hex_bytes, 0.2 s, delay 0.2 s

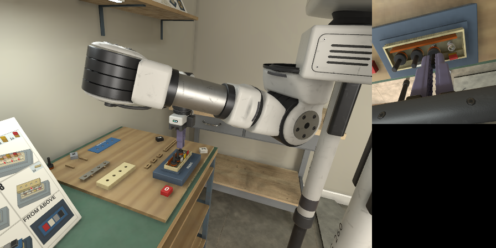R -3 345 699, 0 100 0, 37 0 93, 6. Base. Camera 450, 2 36 93, 100 -5 0

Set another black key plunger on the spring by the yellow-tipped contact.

7F87FC85B800800800F74800800800
